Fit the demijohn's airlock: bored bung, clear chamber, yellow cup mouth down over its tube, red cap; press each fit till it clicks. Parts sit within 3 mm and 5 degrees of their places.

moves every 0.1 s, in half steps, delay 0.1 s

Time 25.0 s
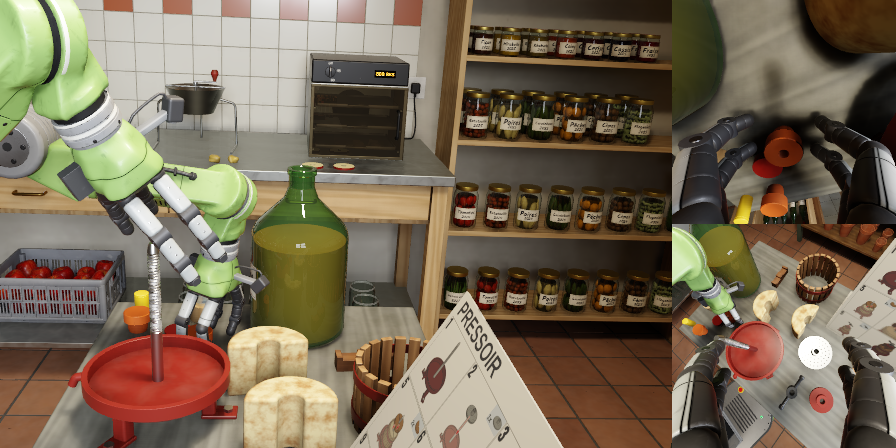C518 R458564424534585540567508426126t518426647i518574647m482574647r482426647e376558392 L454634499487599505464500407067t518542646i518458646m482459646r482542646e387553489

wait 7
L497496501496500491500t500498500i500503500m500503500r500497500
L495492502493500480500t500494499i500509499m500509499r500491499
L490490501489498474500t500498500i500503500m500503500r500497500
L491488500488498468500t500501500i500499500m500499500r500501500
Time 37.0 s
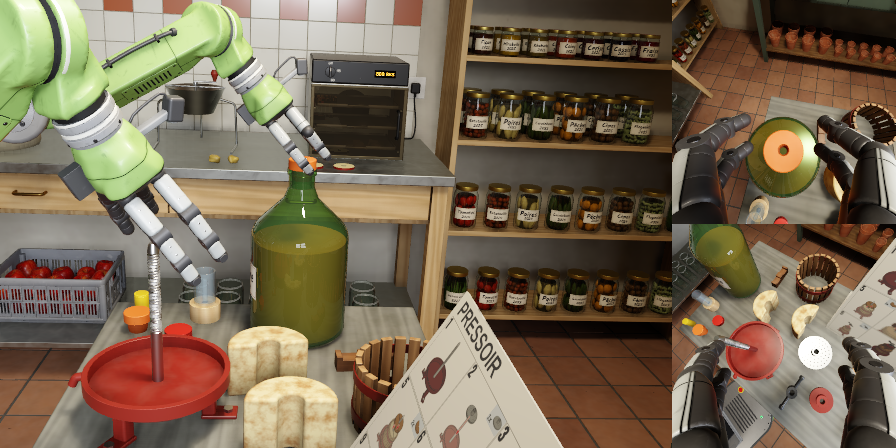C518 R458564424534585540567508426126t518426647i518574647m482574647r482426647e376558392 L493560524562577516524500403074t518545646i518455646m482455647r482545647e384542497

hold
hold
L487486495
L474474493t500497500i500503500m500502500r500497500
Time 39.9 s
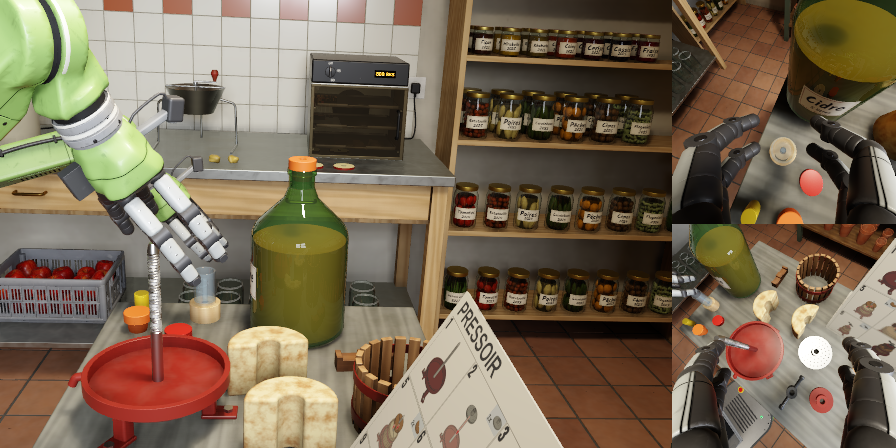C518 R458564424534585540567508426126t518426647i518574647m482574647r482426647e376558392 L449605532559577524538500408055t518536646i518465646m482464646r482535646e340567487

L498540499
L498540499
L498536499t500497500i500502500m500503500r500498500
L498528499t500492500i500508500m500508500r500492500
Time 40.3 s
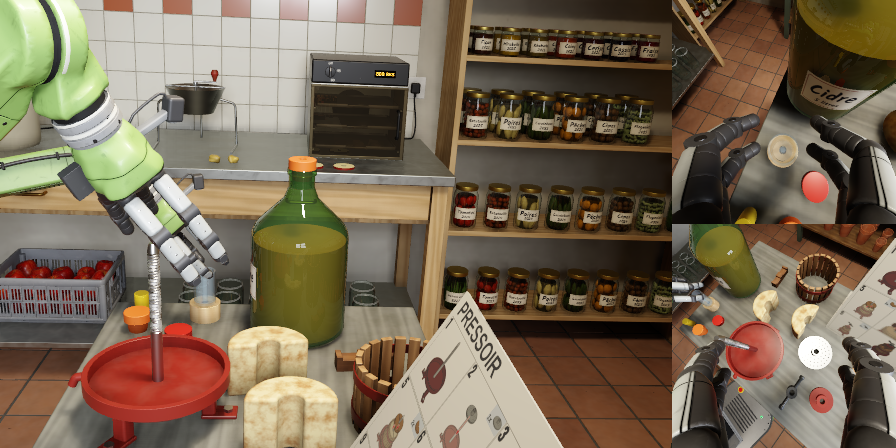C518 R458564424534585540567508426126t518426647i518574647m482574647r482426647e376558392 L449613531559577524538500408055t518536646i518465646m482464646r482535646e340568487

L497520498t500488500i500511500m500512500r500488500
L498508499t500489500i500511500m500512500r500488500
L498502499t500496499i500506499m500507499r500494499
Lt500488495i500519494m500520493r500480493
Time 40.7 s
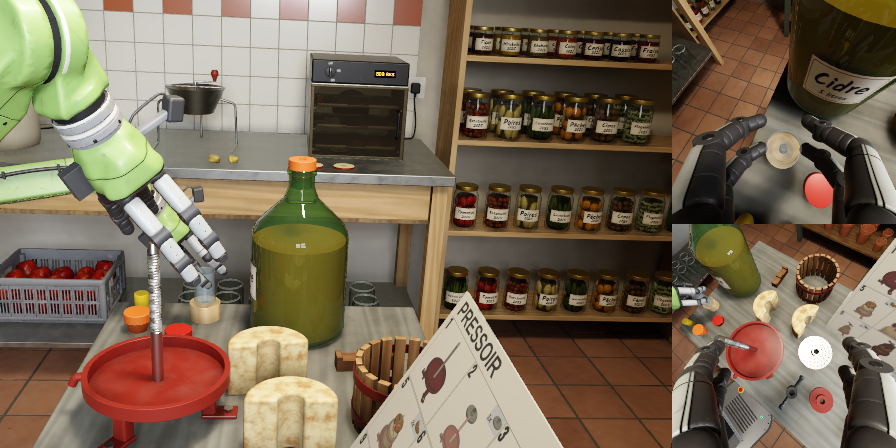C518 R458564424534585540567508426126t518426647i518574647m482574647r482426647e376558392 L449618531559577524538500408034t518525647i518474646m482473647r482526647e340569487

Lt500479490i500531486m500534484r500466484
Lt500478490i500530485m500537482r500463482
Lt500490496i500515493m500534485r500466485
Lt500500501i500501501m500527490r500473490
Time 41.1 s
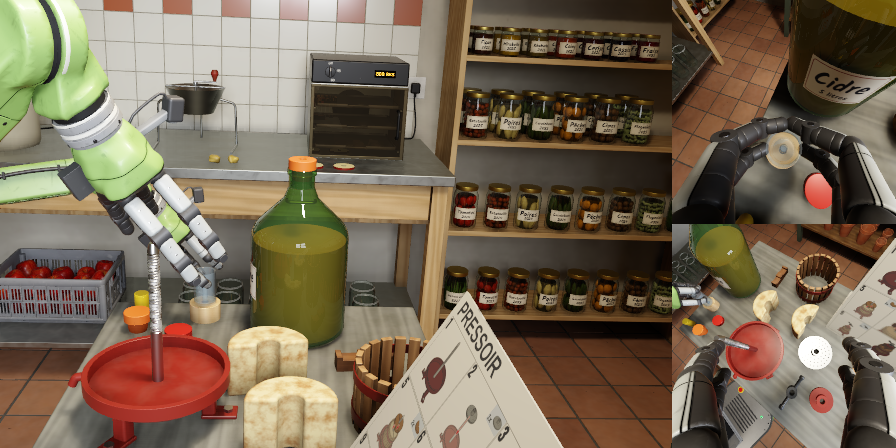C518 R458564424534585540567508426126t518426647i518574647m482574647r482426647e376558392 L449618531559577524538500408000t518508640i518498637m482475646r482525646e340569487

L498496499t500514507i500480509m500503501r500497501
L498486499m500504501r500496501
L498472499m500505501r500495501
L498450499t500503501m500507500r500493500
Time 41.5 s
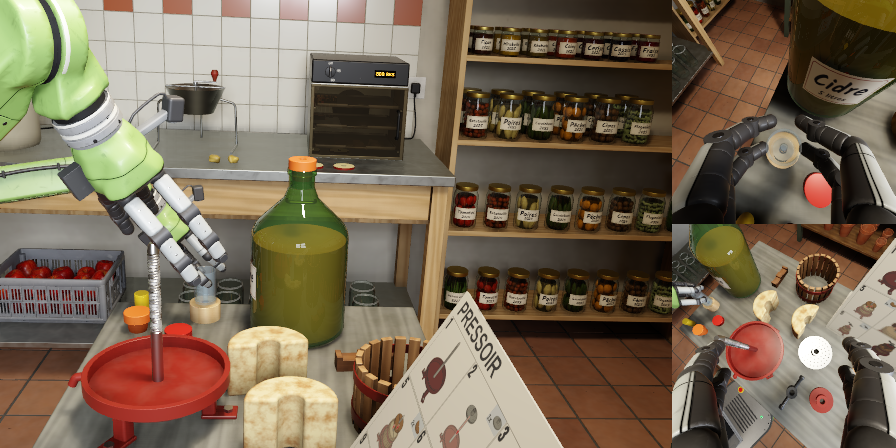C518 R458564424534585540567508426126t518426647i518574647m482574647r482426647e376558392 L449617531559577524538500408023t518521646i518481646m482474647r482526647e340569487

L498436499i500499501m500508499r500492499
L498440499r500491498
L498452499m500509497r500490497
L498474499m500510497r500489497
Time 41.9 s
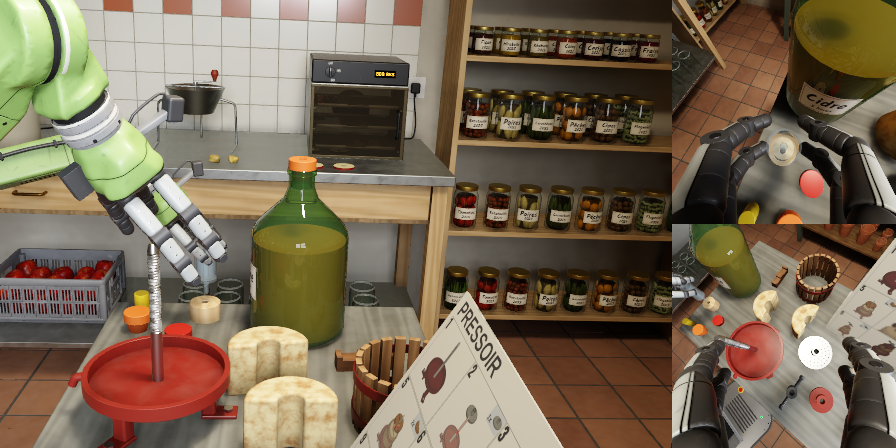C518 R458564424534585540567508426126t518426647i518574647m482574647r482426647e376558392 L449605531560577524538500408027t518522647i518478647m482474648r482526648e340567487

L498490499r500489497
L498498499m500511497r500488497
Lm500512496r500488496
L498496499m500513496r500487496
L503480499500502500500r500486496
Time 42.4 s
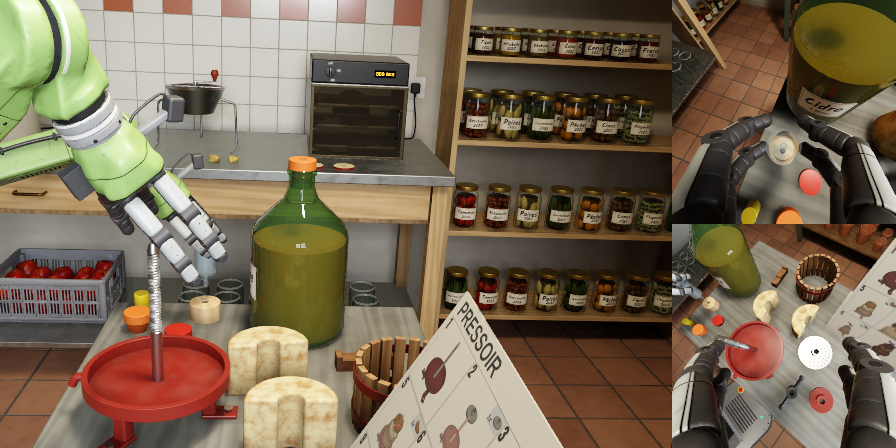C518 R458564424534585540567508426126t518426647i518574647m482574647r482426647e376558392 L449603531559577524538500408027t518522647i518479647m482474648r482525648e341566487

L510460499m500514496r500486496
L521432500500504500500m500515495r500485495
L528412499m500516495r500484495
L533398498499504502500
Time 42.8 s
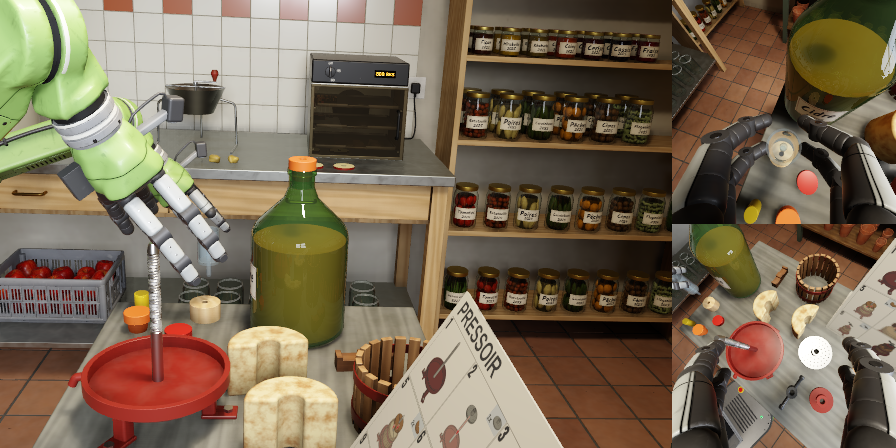C518 R458564424534585540567508426126t518426647i518574647m482574647r482426647e376558392 L451596531560577523537500407027t518522647i518479647m482475647r482525648e344564489

L537396495501504503500m500517495r500483494
L538392494502504501500m500517494
L538390494500504500500m500518494r500482494
L534392492498504499500m500519494r500481494
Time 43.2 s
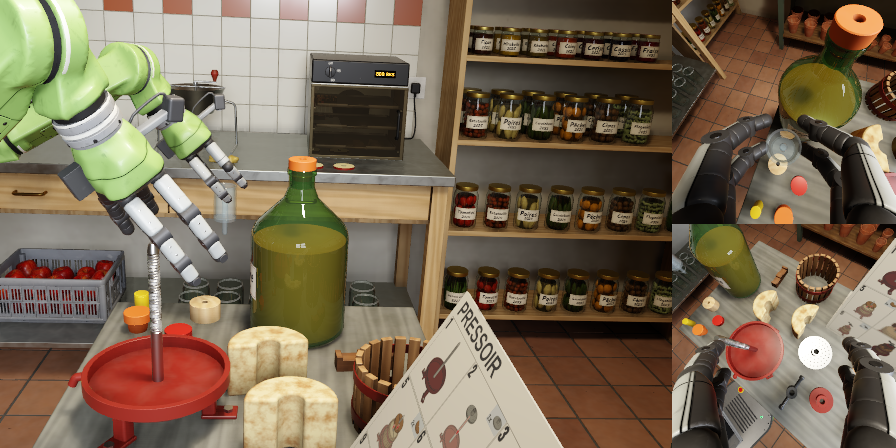C518 R458564424534585540567508426126t518426647i518574647m482574647r482426647e376558392 L459574531560577522534501406027t518522647i518479647m482475647r482525647e355556492

L533390491500504500500m500519494r500481493e564448517
L535392490500506500500m500520494r500480493e567446519
L544394490m500521493
L557408488500506500500r500479493
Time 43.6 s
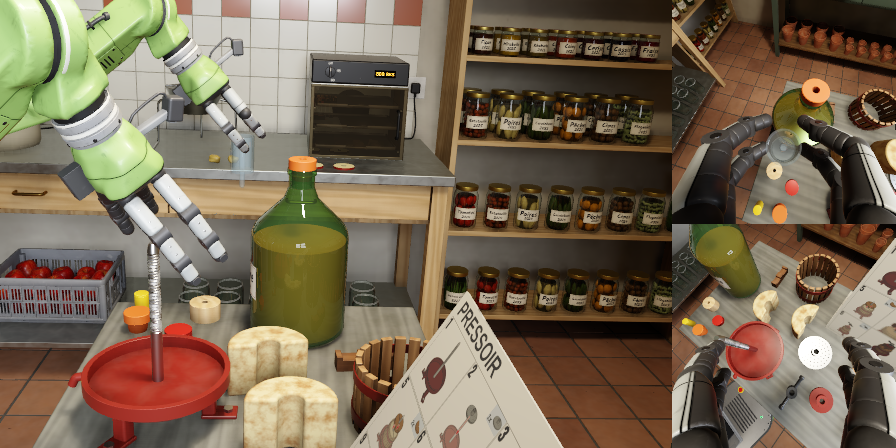C518 R458564424534585540567508426126t518426647i518574647m482574647r482426647e376557392 L467552529560577520531500405027t518522647i518479647m482475647r482525647e368546496

L568422485501506498500m500522493
L579450482499506497500m500522492r500478492
L581478478499506497500m500523492r500477492
L566496484501506498500m500524492
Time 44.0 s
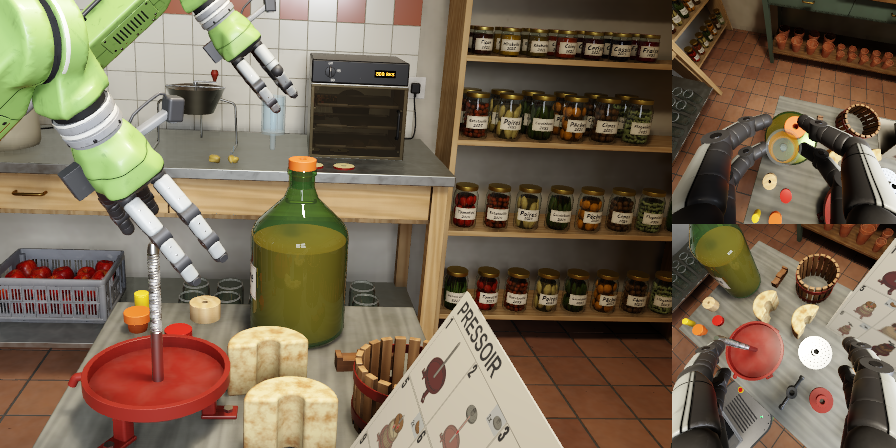C518 R458564424534585540567508426126t518426647i518574647m482574647r482426647e376557392 L481536527561577517527500404027t518522647i518479647m482475647r482525647e382533498

L544504488r500476492
L520506493m500525491r500476491
L504502497r500475491
Lm500526491
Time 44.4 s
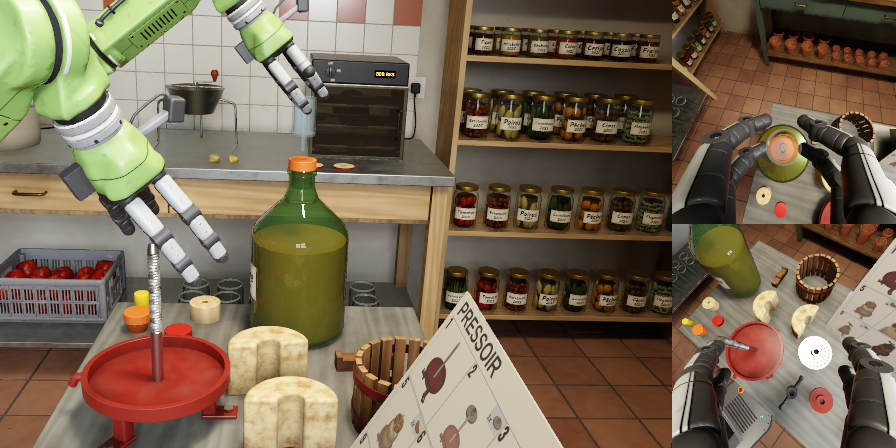C518 R458564424534585540567508426126t518426647i518574647m482574647r482426647e376557392 L492537524562577516525500403027t518522647i518479647m482475647r482525647e389529498

Lr500474491
Lm500527490r500473490
Lm500528490
Lr500472490
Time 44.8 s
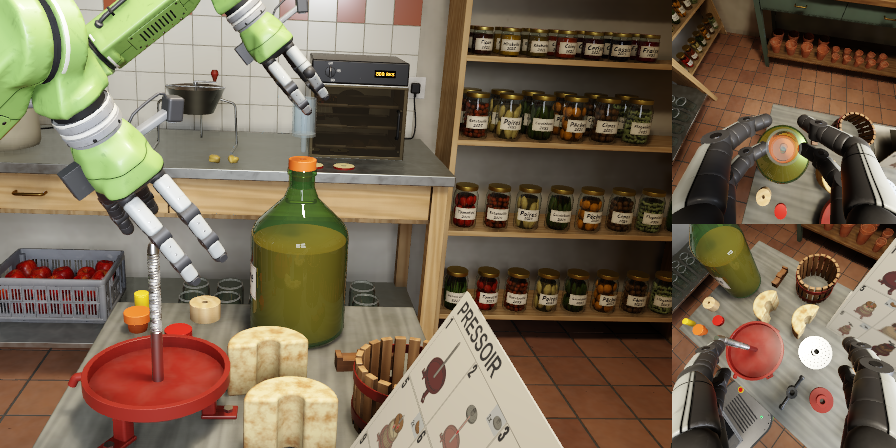C518 R458564424534585540567508426126t518426647i518574647m482574647r482426647e376557392 L492537524562577516525500403027t518522647i518479647m482475647r482525647e389529498

L498500499m500529489
Lr500471489
L497498498m500530489
Lm500530489r500470489
Lm500530488r500470488
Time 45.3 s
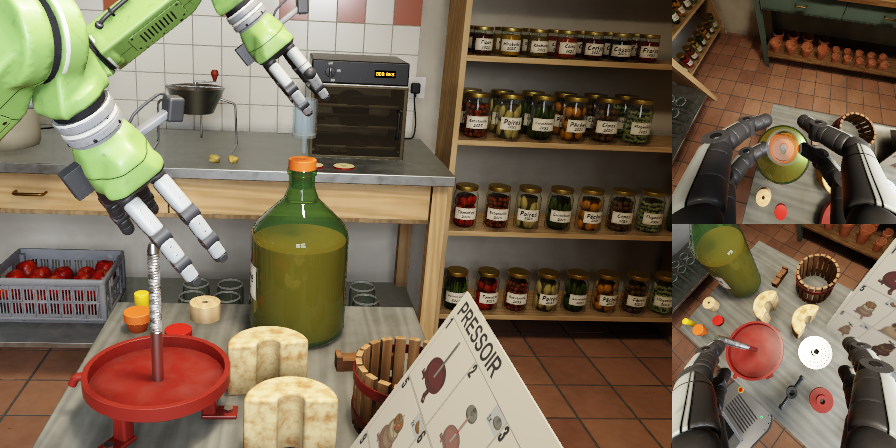C518 R458564424534585540567508426126t518426647i518574647m482574647r482426647e376557392 L492537524562577516525500403027t518522647i518479647m482475647r482525647e389529498

Lm500531488r500469488
L497506498m500531487
L496514500m500532487r500468487
L496518500r500467487
L497516498m500533486
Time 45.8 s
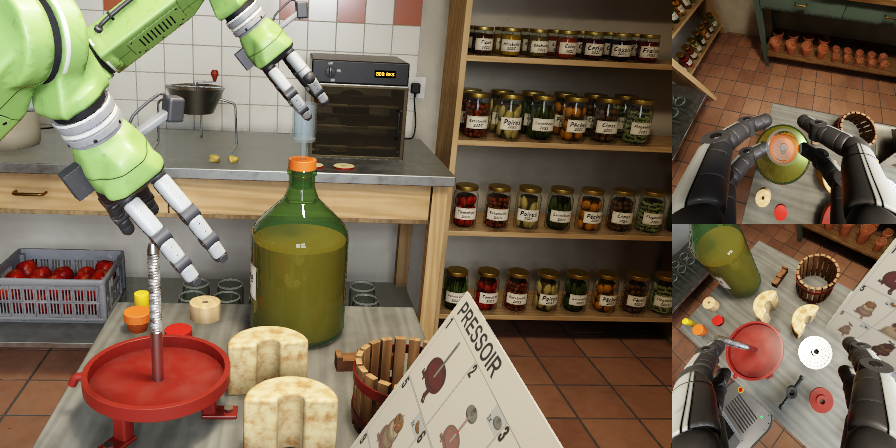C518 R458564424534585540567508426126t518426647i518574647m482574647r482426647e376557392 L492539524562577516525500403027t518522647i518479647m482475647r482525647e388530498

L497522498r500466486
L498526499
L498526499m500534485
L497526498r500465485
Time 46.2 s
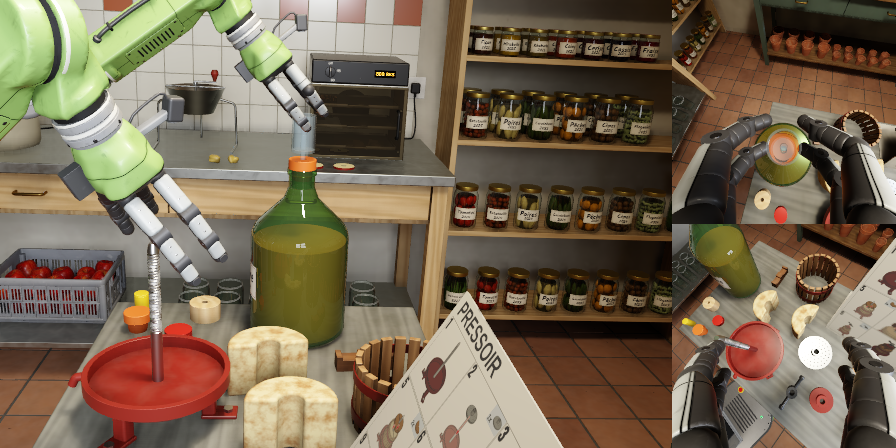C518 R458564424534585540567508426126t518426647i518574647m482574647r482426647e376557392 L492544524562577516525500403027t518522647i518479647m482475647r482525647e387533498

L497522498m500535485
L497518498r500464485
L498526499m500536484r500464484
L498530499r500463484
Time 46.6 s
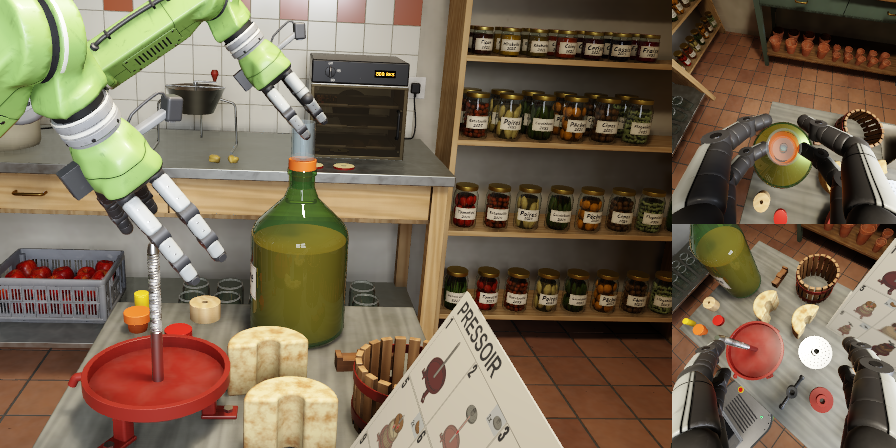C518 R458564423534585540567508426126t518426647i518574647m482574647r482426647e376557392 L492547524563576516525500403027t518522647i518479647m482475647r482525647e386535498

L500530500
Lm500537484
L500528500m500537483r500463484
Lm500538483
hold
L498520499m500538482r500463483
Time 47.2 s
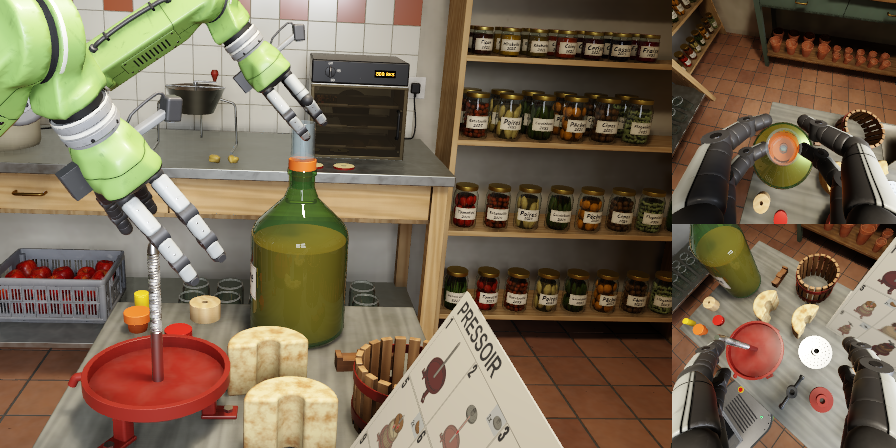C518 R458564423534585540567508426126t518426647i518574647m482574647r482426647e376557392 L492547524563576516525500403027t518522647i518479647m482476647r482524647e386536498

L498510499
L500502500499502502500
L498496499r500462483
L498494499500500500500
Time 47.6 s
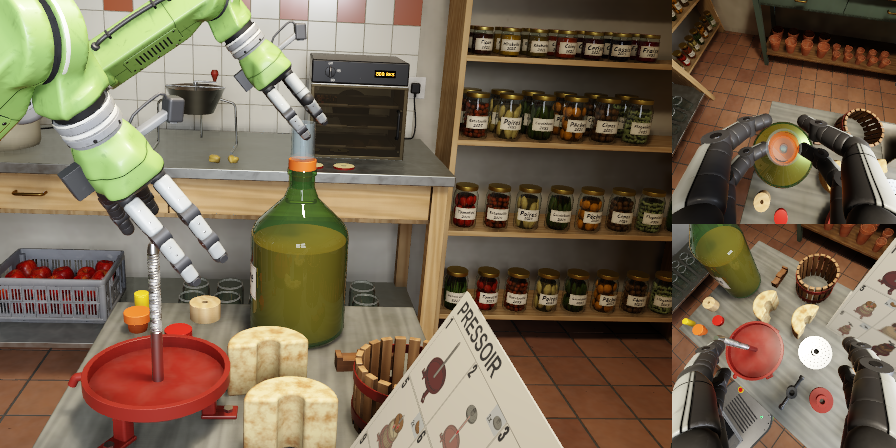C518 R458564424534585540567508426126t518426647i518574647m482574647r482426647e376557392 L492547524562577515524500403027t518522647i518479647m482476647r482525647e386535498

hold
hold
L498500499t500505500i500494500m500533484r500467485
L499502497t500511500i500489500m500527487r500473487
L499504497t500515500i500484499m500520489r500479489
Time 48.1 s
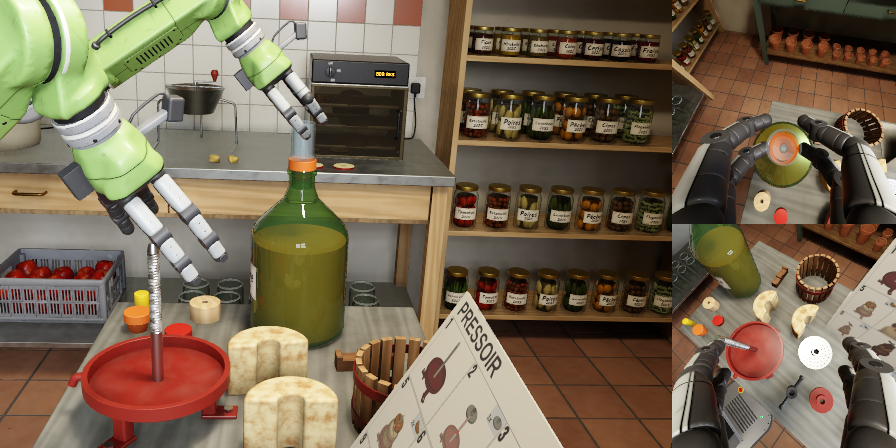C518 R458564424534585540567508426126t518426647i518574647m482574647r482426647e376557392 L492547524562577516524500403029t518523647i518478647m482476647r482525647e386535498

Lt500516500i500483499m500514492r500486492
Lm500511494r500490494
Li500493500m500508496r500493496
Lm500505498r500496498
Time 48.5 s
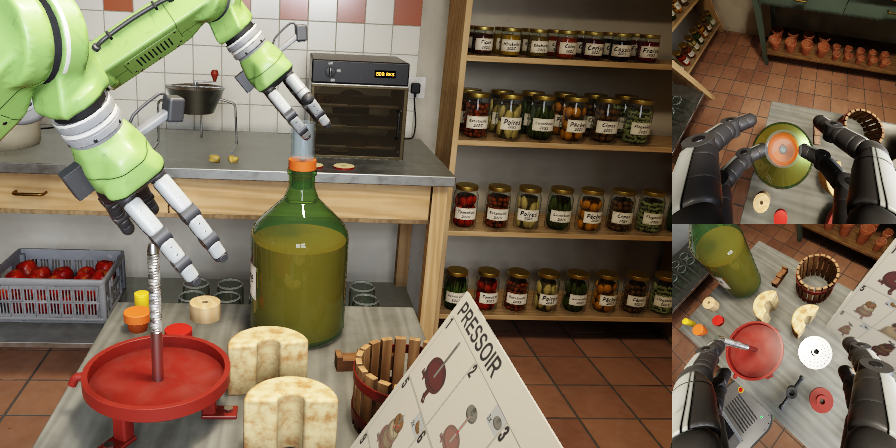C518 R458564424534585540567508426126t518426647i518574647m482574647r482426647e376557392 L492547524562577516524500403065t518541647i518460646m482474644r482525644e386535498

Lm500502500r500499500
Lm500499501r500503501
Lm500496502r500506502
Lm500493502r500508502
Lm500490502r500512502
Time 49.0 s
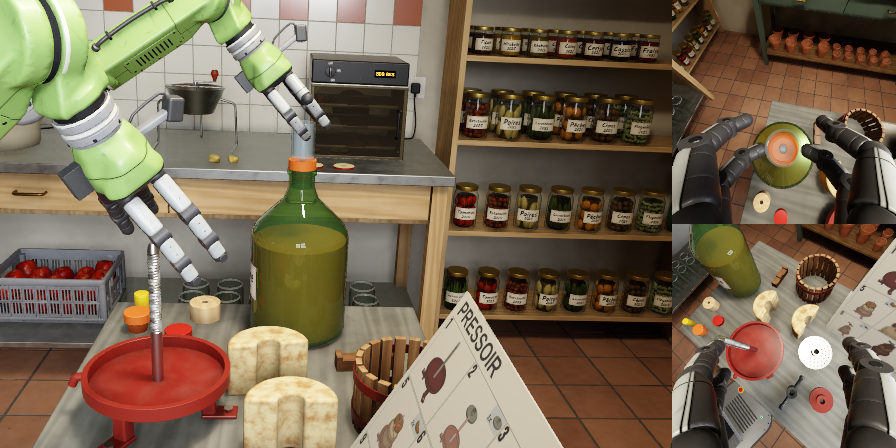C518 R458564424534585540567508426126t518426647i518574647m482574647r482426647e376557392 L492548524562577516524500403070t518543647i518457647m482471645r482530645e386535498

Lm500488501r500511501
Lm500491501r500509501
L492492498m500494500
L482480495m500497500
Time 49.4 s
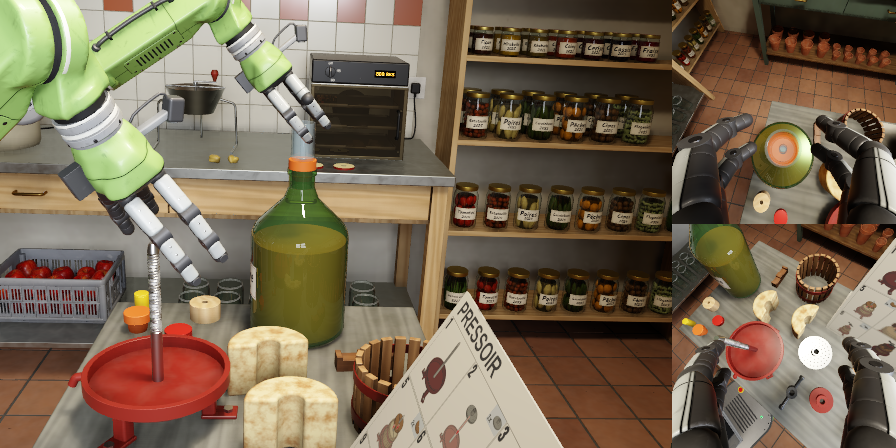C518 R458564424534585540567508426126t518426647i518574647m482574647r482426647e376557392 L492548524562577516524500403070t518543647i518457647m482459647r482542647e386535498

L470468492
L457462490500504500500e485498498
L447468489500506500500t500496500i500505500m500505500r500496500e476506498
L432490490500508500500t500490500i500510500m500510500r500490500e458520497
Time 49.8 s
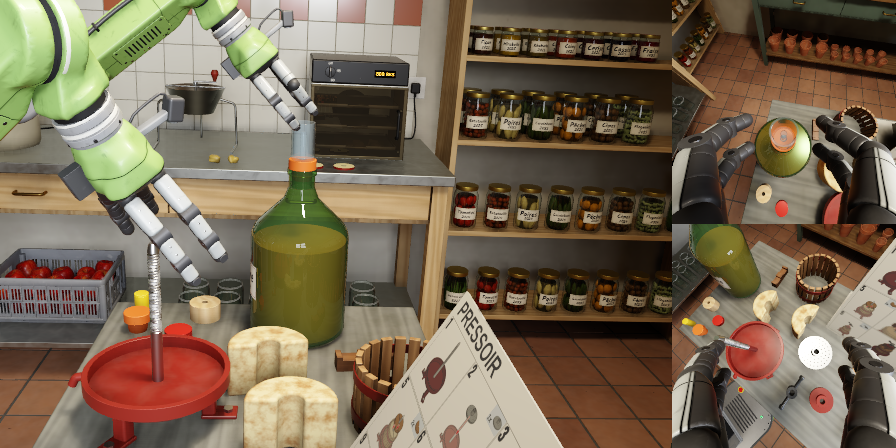C518 R458564424534585540567508426126t518426647i518574647m482574647r482426647e376557392 L485541523563576515523500403069t518543647i518457647m482457646r482543647e383535497

Re503498499 L420516492499512502500t500488500i500512500m500512500r500488500e443534496
Re502496501 L409540495499514502500t500498500i500503500m500503500r500497500e429546495
L408558501499514502500t500488497i500518496m500518496r500482496
L412572506501514503500t500496500i500504500m500503500r500496500
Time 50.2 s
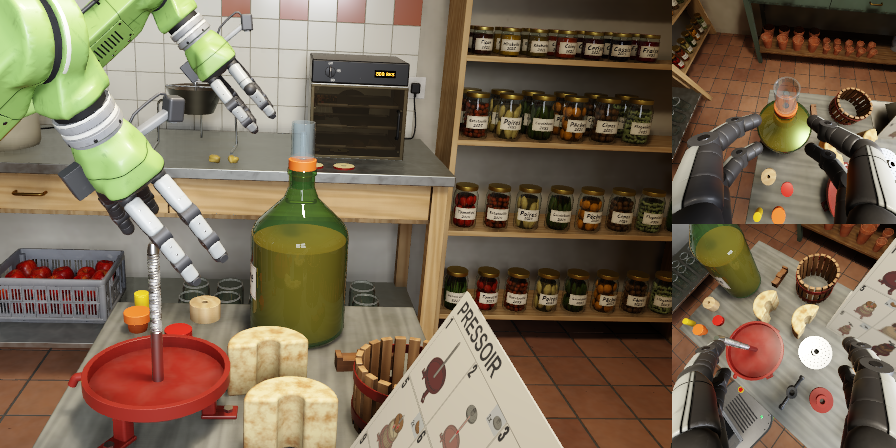C518 R458564424534585540567508426126t518426647i518574647m482574647r482426647e376557392 L469546522564576510515500401051t518534647i518467647m482467646r482533647e371542496

L419578510501512503500t500490498i500512497m500512497r500487497
L424584513498512503500t500502501i500496501m500496501r500504501
L429588518498512503500i500496501m500496501r500504501
L434592520499510502500
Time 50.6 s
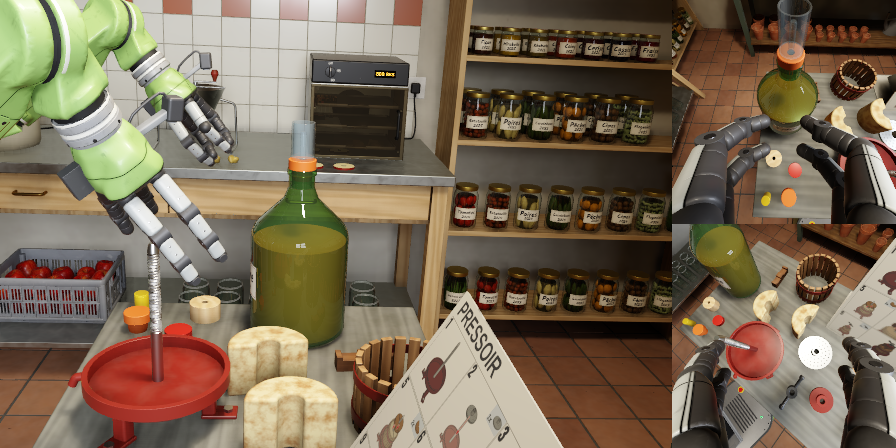C518 R458564424534585540567508426126t518426647i518574647m482574647r482426647e376557392 L453562524564577504506500400035t518526646i518475645m482475645r482525645e354552494

L436594520501510503500
L439594519501510503500
L444594519499508502500
L446596516500508500500
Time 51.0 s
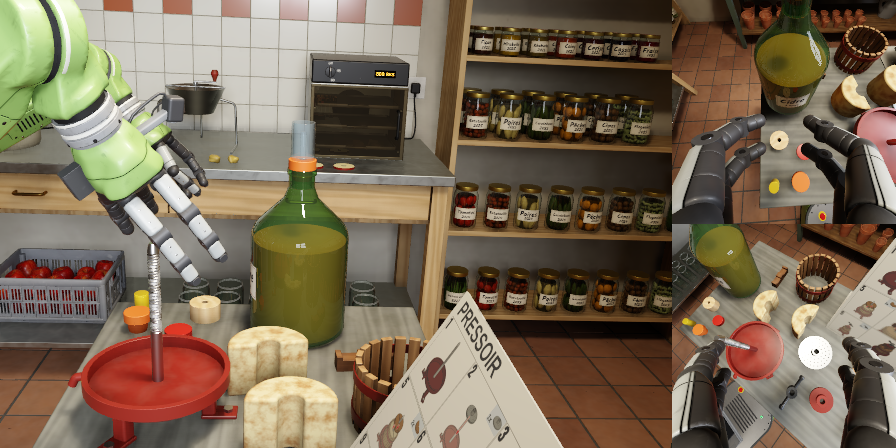C518 R458564424534585540567508426126t518426647i518574647m482574647r482426647e376557392 L440582528563578499499500400041t518529646i518471646m482471646r482529646e341560489

L445598513500508500500
L444596510501506503500
L443594507501506503500
L445588508
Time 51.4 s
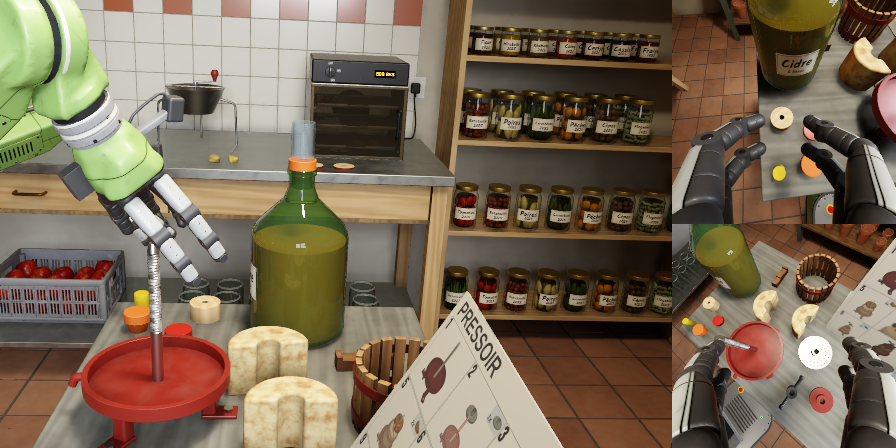C518 R458564424534585540567508426126t518426647i518574647m482574647r482426647e376557392 L429603531562578496493500400041t518529646i518471646m482471646r482529646e333565484

L450576507502504501500
L461556504
L476534503500502500500
L487514502
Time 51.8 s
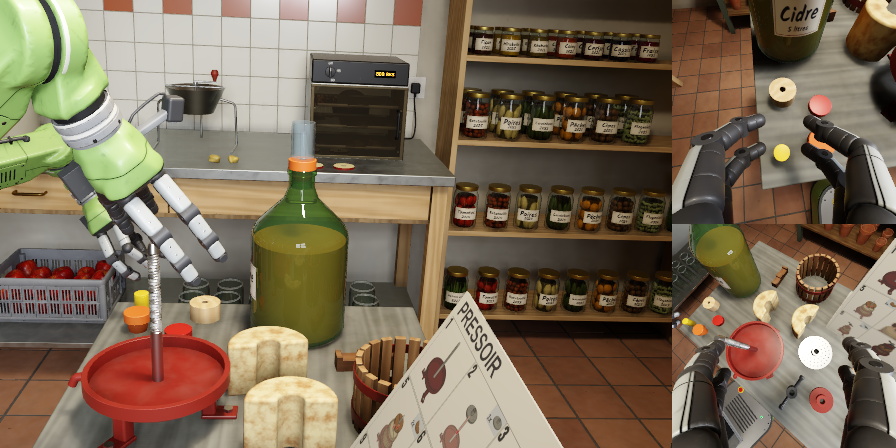C518 R458564424534585540567508426126t518426647i518574647m482574647r482426647e376557392 L420617532562578494491500400041t518529646i518471646m482471646r482529646e329567479

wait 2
L498498499
hold
L498504499
L500518500
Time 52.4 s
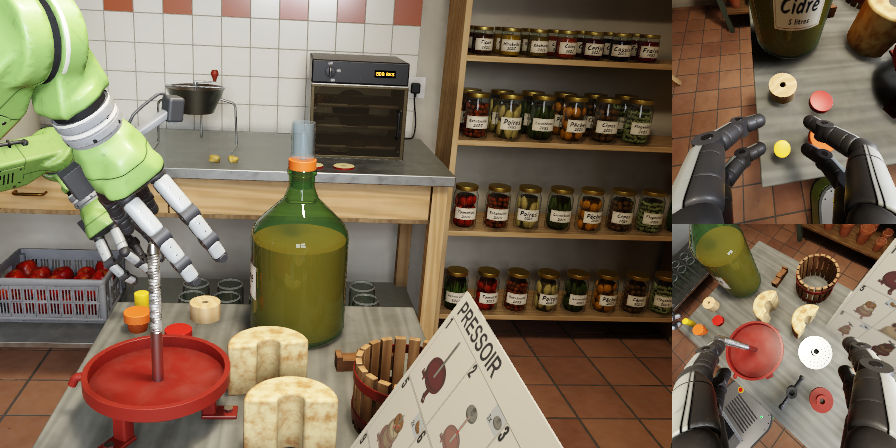C518 R458564424534585540567508426126t518426647i518574647m482574647r482426647e376557392 L419618533562578494490500400041t518529646i518471646m482471646r482529646e329568479

L500532500
L500542500
L498542499t500496500i500504500m500504500r500496500
L498534499t500490500i500509500m500509500r500490500
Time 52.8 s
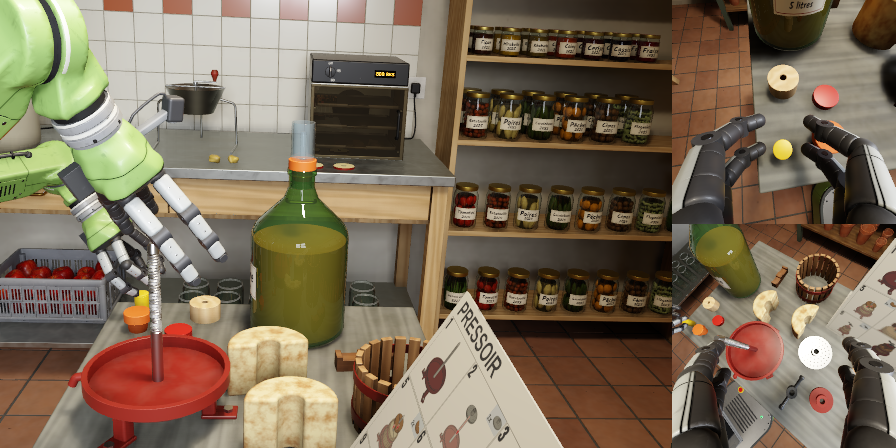C518 R458564424534585540567508426126t518426647i518574647m482574647r482426647e376557392 L419625533562579494490500400041t518529646i518471646m482471646r482529646e329569479

L498522499t500497499i500504499m500504499r500496499
Lt500488496i500518494m500518494r500482494
Lt500497500i500502500m500502500r500497500
Li500501502m500498502r500502502
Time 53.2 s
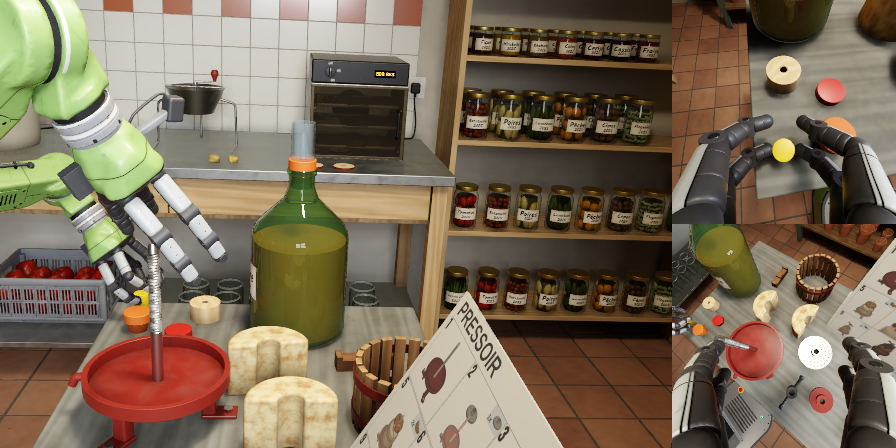C518 R458564424534585540567508426126t518426647i518574647m482574647r482426647e376557392 L419629533562578494490500400018t518518644i518484644m482481644r482519645e330570480

Lt500500501i500502501m500505500r500495499
Lt500487494i500520491m500522491r500477490
Lt500477489i500533482m500535482r500465482
Lt500484493i500523489m500529486r500470486
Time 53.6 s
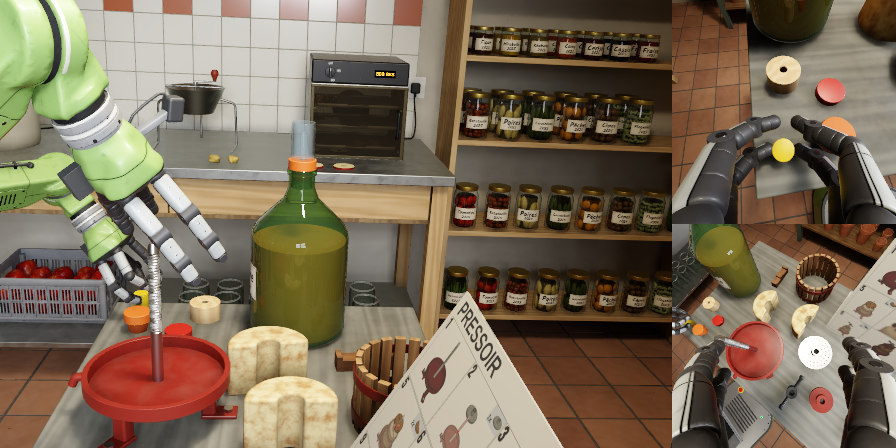C518 R458564424534585540567508426126t518426647i518574647m482574647r482426647e376557392 L419629533562578494490500400000t518510642i518494641m482481645r482518645e330570479

L498494499t500510505i500485507m500500501r500501501
L498484499t500511505i500483508m500500502r500501502
L498470499
L498450499i500493502m500502501r500499501
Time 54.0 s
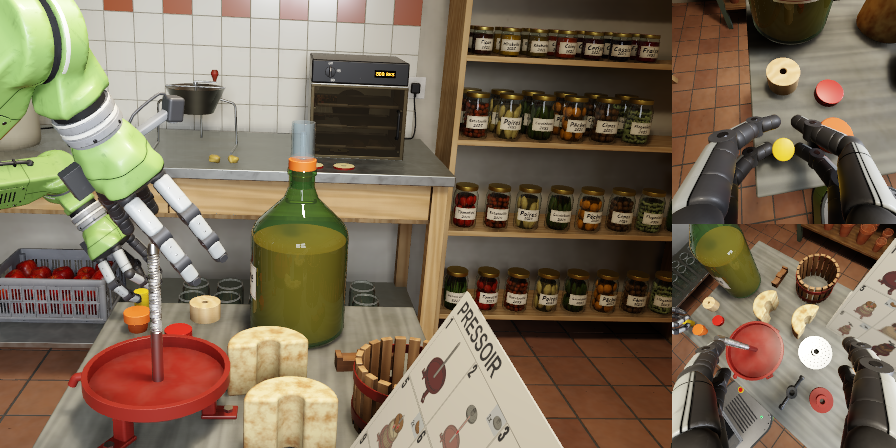C518 R458564424534585540567508426126t518426647i518574647m482574647r482426647e376557392 L419628533562579494490500400015t518517646i518485646m482480647r482520647e329570479

Re500498500 L498442499m500503500e500496500
L498448499r500498500
L498462499m500503499r500497499
Lt500499500m500503499
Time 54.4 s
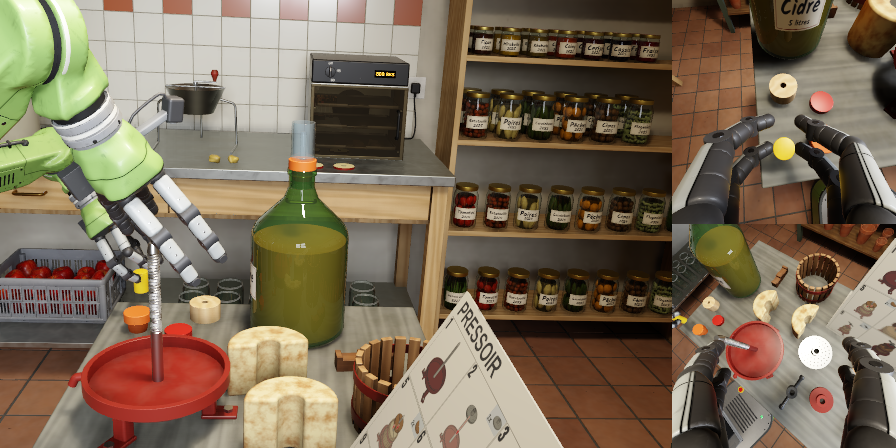C518 R458564424534585540567508426126t518426647i518574647m482574647r482426647e376557392 L419617533562579494491500400021t518519647i518482647m482480648r482520648e329569479

Lr500496499
Lm500504499r500496499
L498498499r500496498
L501492498m500504498
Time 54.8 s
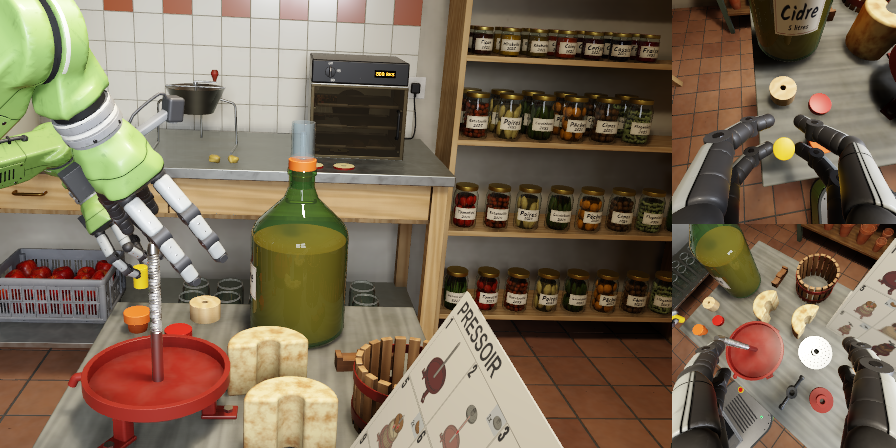C518 R458564424534585540567508426126t518426647i518574647m482574647r482426647e376557392 L419616533562579494490500400020t518518647i518482647m482481648r482520648e329568479

L508478498r500496498
L520460497r500495498
L533436498500498500500m500504498
L541420496499496502500
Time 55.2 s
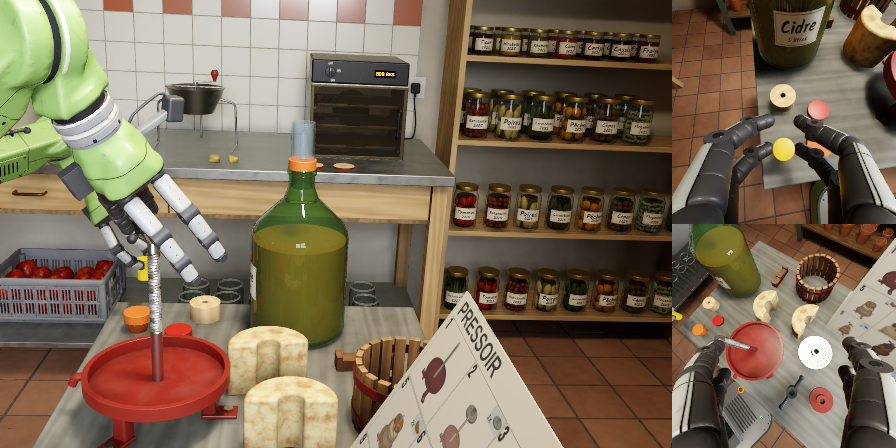C518 R458564424534585540567508426126t518426647i518574647m482574647r482426647e376557392 L422610532562579494491500400020t518518647i518482647m482481647r482519647e330567480

L547410494499494502500m500505498r500495499
L551406494500494500500m500505499
L554402493500492500500
L552404492500492500500m500506499r500494499
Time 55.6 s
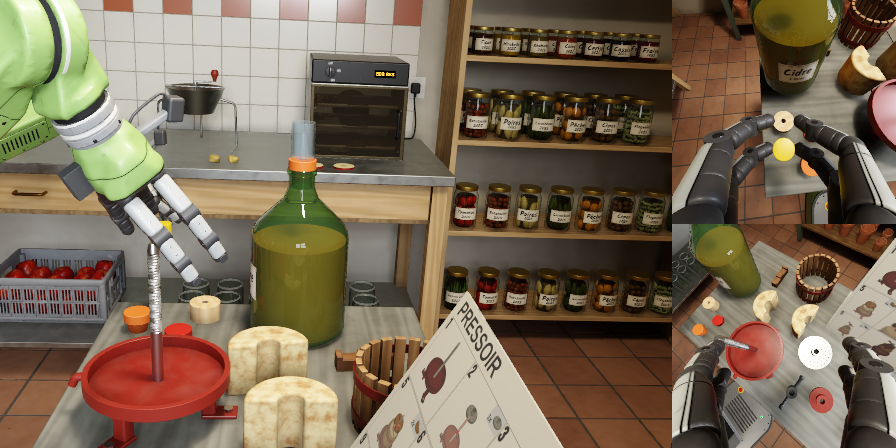C518 R458564424534585540567508426126t518426647i518574647m482574647r482426647e376557392 L433592531561579497495500400020t518518647i518482647m482481646r482519647e336564486

L552404492500490500500
L552404492500490500500
L554404493501490498500e561468530
L556406494501490498500
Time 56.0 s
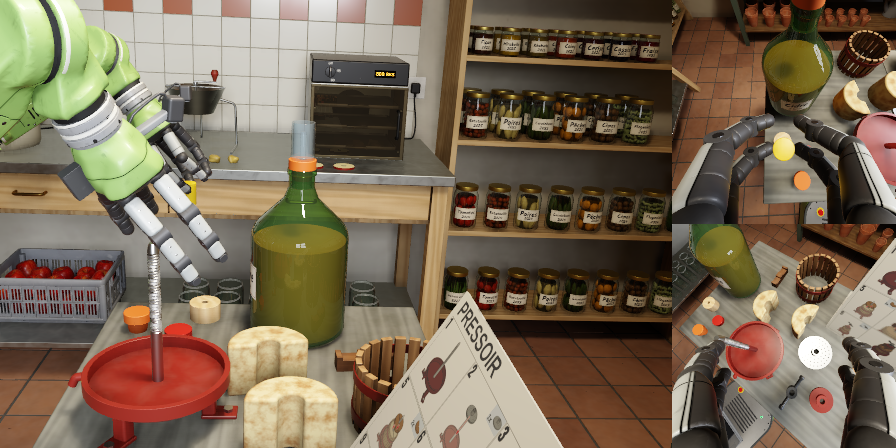C518 R458564424534585540567508426126t518426647i518574647m482574647r482426647e376557392 L444572530561579501502500400020t518518647i518482647m482481647r482519647e346557492

L557408493500488500500m500507498r500493498
L558406491500488500500
L558406491501488498500
L559408492501488498500
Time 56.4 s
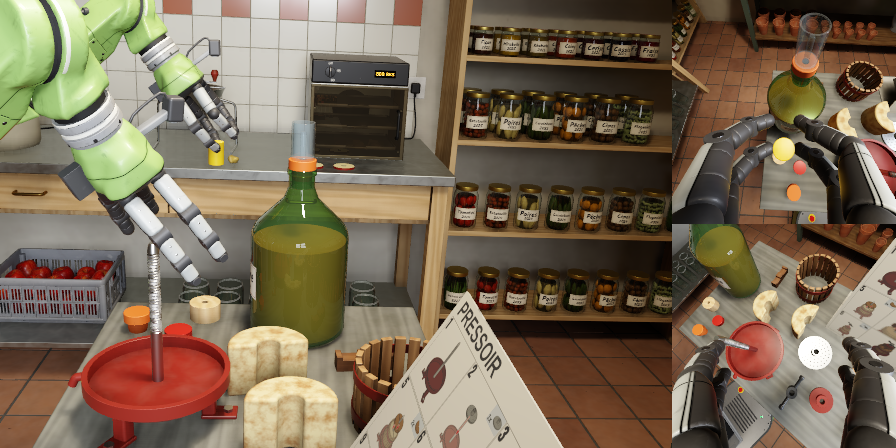C518 R458564424534585540567508426126t518426647i518574647m482574647r482426647e376557392 L457553529561579507511500401020t518518647i518482647m482481647r482519647e359548497

L565412490501490498500r500493497
L570420489501490498500r500492497
L578430486501490498500e578442504
L584446485501490498500m500508498e579450502
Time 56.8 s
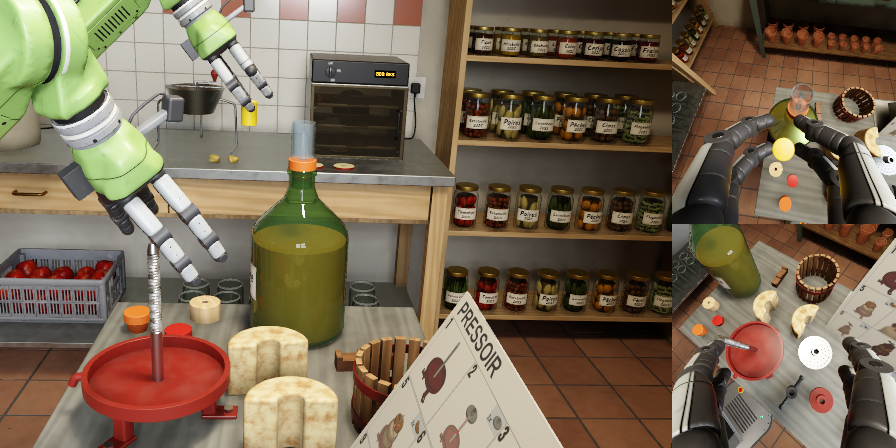C518 R458564424534585540567508426126t518426647i518574647m482574647r482426647e376557392 L471536528560579512519500402020t518518647i518482647m482481647r482519647e374535500

L588470482501492498500
L578492484501494498500
L558504486
L534506492
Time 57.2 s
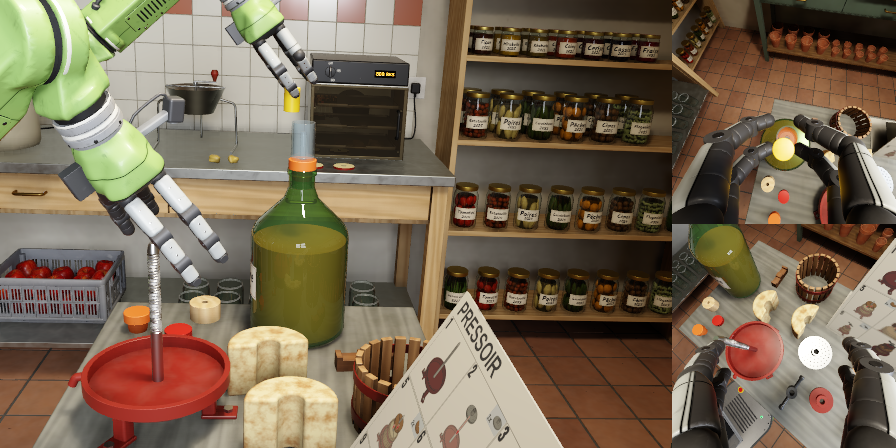C518 R458564424534585540567508426126t518426647i518574647m482574647r482426647e375557392 L489531525559580515524500403020t518518647i518482647m482481647r482519647e389525499

L512506495
Lm500509497r500492497
hold
hold
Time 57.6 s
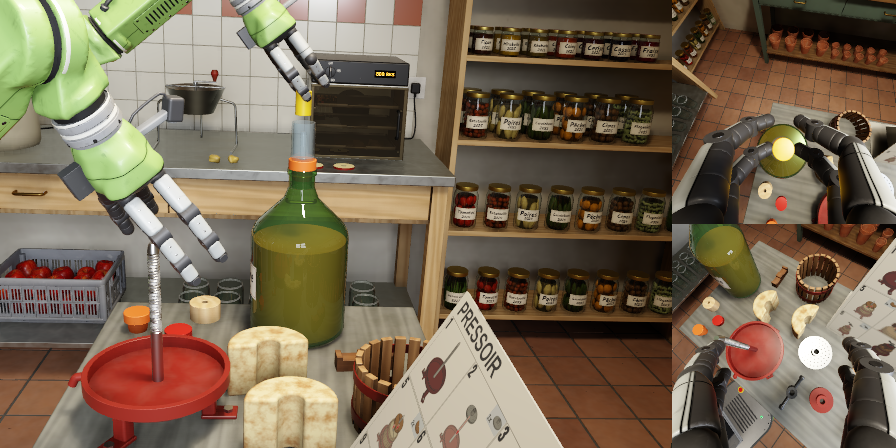C518 R458564424534585540567508426126t518426647i518574647m482574647r482426647e375557392 L492532524559579515524500403020t518518647i518482647m482481647r482519646e392524499

L500500500
L502508501r500491498
L502514501m500509497
L500518500
